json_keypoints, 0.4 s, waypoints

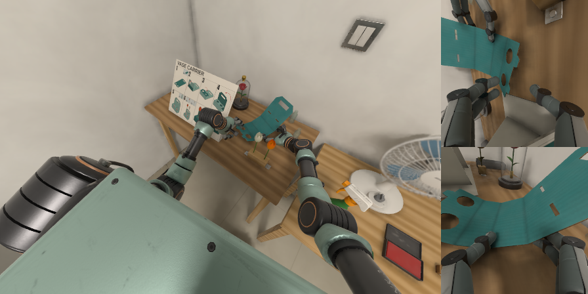R 734 62 22, 58 69 -44, 81 -55 19, 59, tips 0 -39 145, 12 37 147, -12 36 146. L 615 221 61, 60 -24 -77, -71 29 -64, 50, tips 0 34 145, 12 -33 147, -12 -33 147. Base. Head 29 54. Camera 118 36 638, 51 28 -81, 48 -88 0
{"right": {"points": [665.2, -20.2, 75.5, 702.2, 84.0, 14.5, 766.2, 40.2, 29.7], "thumb": [0.0, -39.4, 145.3], "index": [11.5, 37.1, 146.7], "middle": [-11.5, 36.2, 146.5]}, "left": {"points": [543.9, 249.9, 153.0, 590.5, 230.6, 38.7, 640.2, 210.6, 83.8], "thumb": [0.0, 34.3, 145.4], "index": [11.5, -32.6, 146.7], "middle": [-11.5, -32.9, 146.8]}, "base": [0.0, 0.0, 0.000], "head": [0.504, 0.940]}

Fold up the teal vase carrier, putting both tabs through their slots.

{"right": {"points": [665.5, -19.7, 74.2, 703.1, 84.2, 13.3, 766.1, 41.1, 28.4], "thumb": [0.0, -38.4, 145.3], "index": [11.5, 36.7, 146.5], "middle": [-11.5, 36.4, 146.8]}, "left": {"points": [547.2, 247.6, 146.2, 605.1, 224.0, 40.9, 638.4, 210.5, 73.5], "thumb": [0.0, 22.3, 145.4], "index": [11.5, -20.6, 146.7], "middle": [-11.5, -20.9, 146.8]}, "base": [0.1, 0.3, 0.000]}
